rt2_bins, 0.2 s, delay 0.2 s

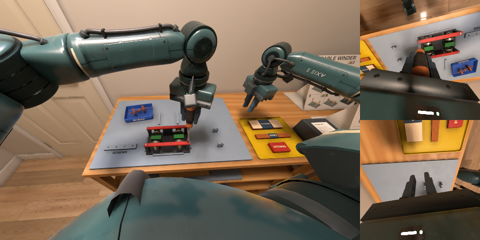R 390 -430 157, -1 0 -100, -100 8 0, 23. L 349 -138 223, 0 0 -100, 64 77 0, 29. Base. Head -18 47. Camera 105 -25 499, 65 -21 -73, -31 -95 0

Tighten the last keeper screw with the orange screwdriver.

0 128 128 128 128 128 128 202 127 128 129 127 128 205 255 128 128 128 128 128
